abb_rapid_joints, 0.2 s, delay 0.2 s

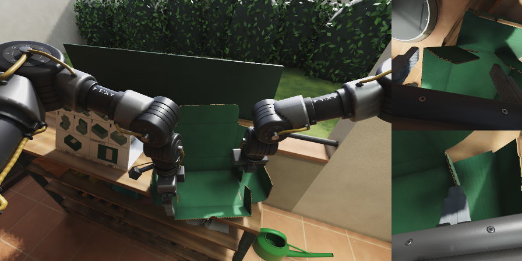R joints 108 19 -122 111 -58 -13 -6, 551 -146 946, 35 3 -94, 9 -100 0, 0. L joints 107 13 -110 119 -68 7 110, 423 96 963, 0 0 -100, 100 10 0, 110. Torso joints 747. Base. Head 3 39. Camera 133 4 1455, 78 4 -63, 5 -100 0
T_ROB_R: MoveAbsJ [107.6,18.6,-121.6,110.8,-58.3,-13.1,-6.1], vmax, fine, tool0;
T_ROB_R: g_MoveTo 0.0;
T_ROB_L: MoveAbsJ [106.8,12.9,-110.0,119.5,-68.1,6.5,110.4], vmax, fine, tool0;
T_ROB_L: g_MoveTo 110.0;
Set_torso [747.2];
Set_base [0.0,0.0,0.0];
Set_head [2.8,39.0];

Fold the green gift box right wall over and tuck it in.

T_ROB_R: MoveAbsJ [106.9,18.5,-121.8,109.6,-57.9,-13.0,-7.0], vmax, fine, tool0;
T_ROB_R: g_MoveTo 0.1;
T_ROB_L: MoveAbsJ [105.9,12.9,-111.0,113.6,-68.1,7.5,104.7], vmax, fine, tool0;
Set_base [-0.2,0.0,0.0];
